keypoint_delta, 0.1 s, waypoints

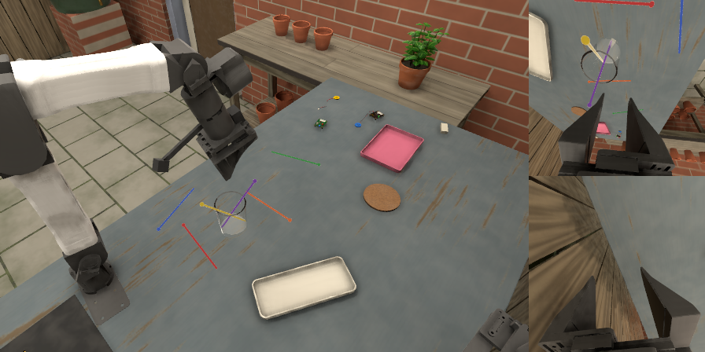R 263 511 61, -2 100 0, -62 -1 79, 75. L -105 483 481, 30 95 8, -50 8 86, 40. Camera 1452, -2 72 69, 100 3 0

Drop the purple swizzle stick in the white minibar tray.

L488505487531488510526487507
